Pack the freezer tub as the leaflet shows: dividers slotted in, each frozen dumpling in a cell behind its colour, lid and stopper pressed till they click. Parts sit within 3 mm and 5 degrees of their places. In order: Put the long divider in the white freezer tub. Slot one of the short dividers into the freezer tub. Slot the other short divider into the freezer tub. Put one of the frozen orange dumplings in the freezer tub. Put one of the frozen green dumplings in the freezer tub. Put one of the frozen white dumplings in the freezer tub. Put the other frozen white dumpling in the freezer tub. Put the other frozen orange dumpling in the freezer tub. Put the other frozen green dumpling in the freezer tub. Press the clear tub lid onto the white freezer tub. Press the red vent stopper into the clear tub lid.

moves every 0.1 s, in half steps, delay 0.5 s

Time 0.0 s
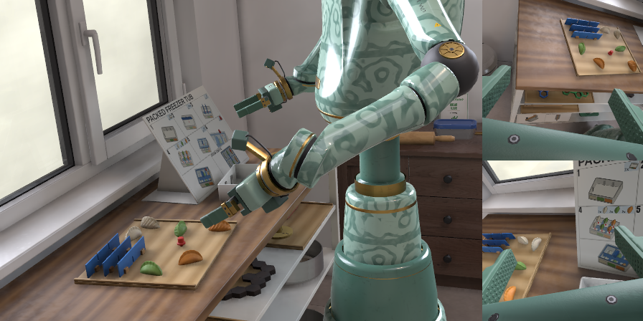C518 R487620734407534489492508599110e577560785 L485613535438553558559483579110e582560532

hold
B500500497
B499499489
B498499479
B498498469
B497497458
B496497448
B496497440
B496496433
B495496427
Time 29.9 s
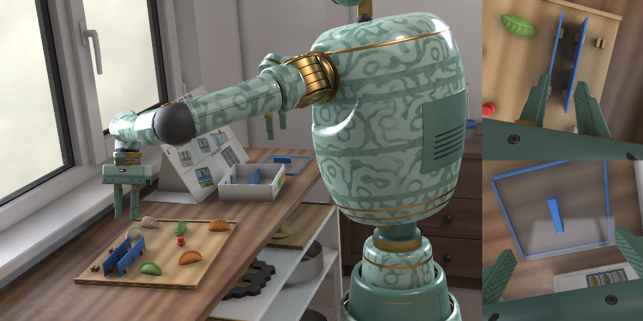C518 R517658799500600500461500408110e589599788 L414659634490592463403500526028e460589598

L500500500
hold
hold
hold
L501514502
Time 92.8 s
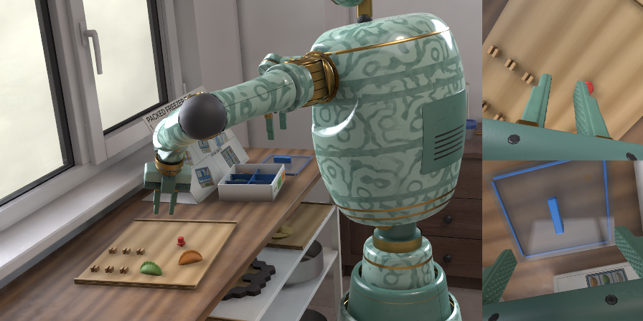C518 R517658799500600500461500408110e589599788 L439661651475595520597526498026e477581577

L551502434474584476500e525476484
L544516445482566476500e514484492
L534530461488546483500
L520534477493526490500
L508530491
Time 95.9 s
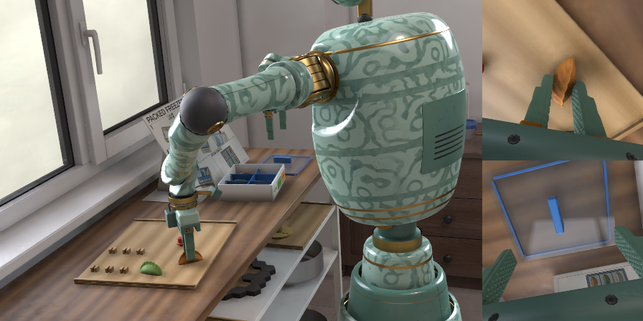C518 R517658799500600500461500408110e589599788 L455681628500600500528500404021e476579577

L472438554509468516500
L460462587515450523500
L456484616522436525500
L470494635529426520500
L491496645535422512500
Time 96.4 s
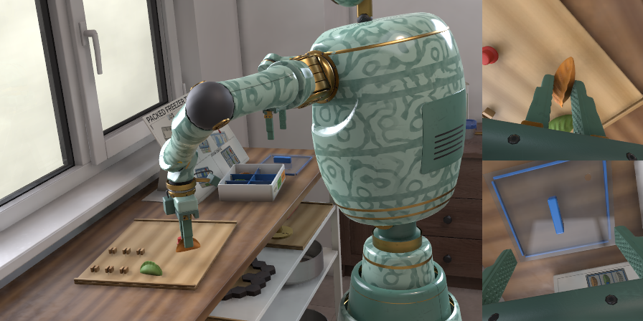C518 R517658799500600500461500408110e588599788 L454668630498600501531501405021e482576573

L523496646537424499500
L547496641538428488500
L566496635536432481500
L573498632532436476500e454536610
L579498629529436472500e462534616
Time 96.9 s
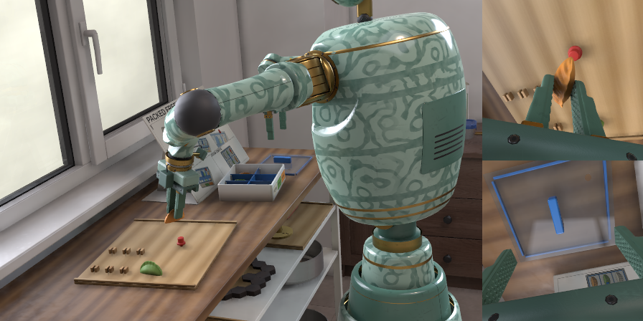C518 R517658799500600500461500408110e588599788 L445662657476596511573525437021e467584587

L578496627527436471500e476542620
L581496624522438470500
L584498621518438470500
L584498619512438471500
L585498616504438472500e526536642
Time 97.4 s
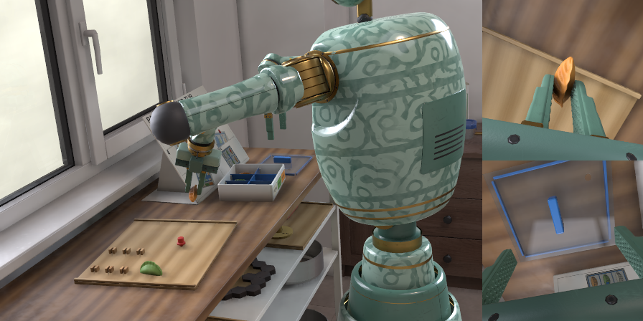C518 R517658799500600500461500408110e589599788 L460661694478594525597522502021e454593615

L588500613493436471500e538512656
L587498609485436471500e551490656
L583498602480440477500e567486647
L579500595475444480500
L564508575477454486500
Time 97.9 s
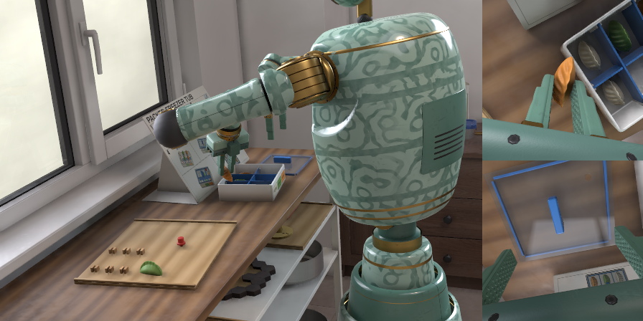C518 R517658799500600500461500408110e588599788 L481661726487595529582494557021e455606650

L550518554482466489500
L528528529490480495500
L510528512496492499500
L499518502
hold
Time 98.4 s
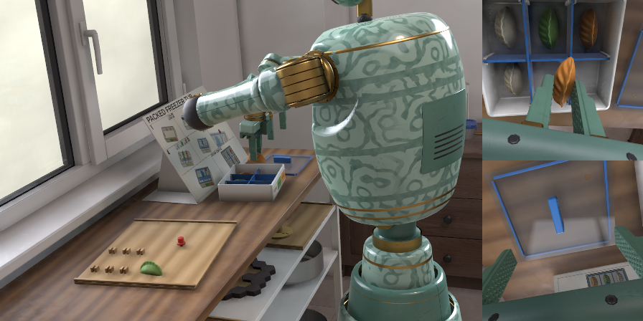C518 R517658799500600500461500408110e588599788 L502661753497600507537495593021e474604687

L500500500502500499500
hold
L499500498
hold
hold
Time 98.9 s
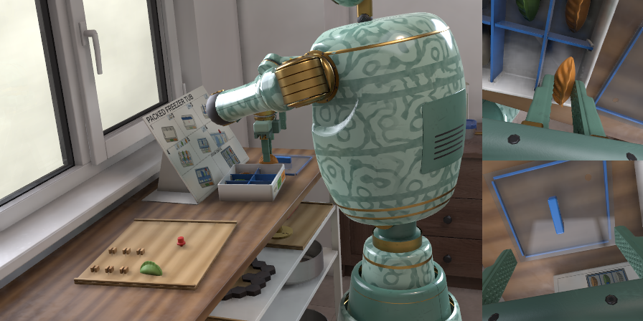C518 R517658799500600500461500408110e588599788 L508667759500600499525501597021e480606692

hold
L502508499
L501520498500502500500
L501532498
L501540498
